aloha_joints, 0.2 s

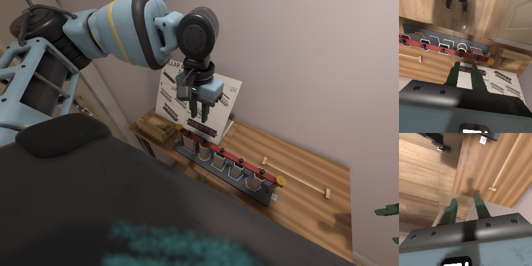R joints 116 72 -93 132 -83 93 -55, 339 -310 211, 0 0 -100, 91 41 0, 38. L joints 122 45 -92 119 105 -93 69, 388 178 266, 0 0 -100, 9 100 0, 27. Torso joints 486. Base. Head 28 51. Camera 122 36 553, 56 30 -77, 47 -88 0
[2.123, 0.782, -1.601, 2.072, 1.836, -1.623, 1.200, 0.24, 2.022, 1.261, -1.629, 2.300, -1.444, 1.621, -0.955, 0.35, 0.486, 0.000, 0.000, 0.000, 0.489, 0.886]

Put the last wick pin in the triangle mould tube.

done
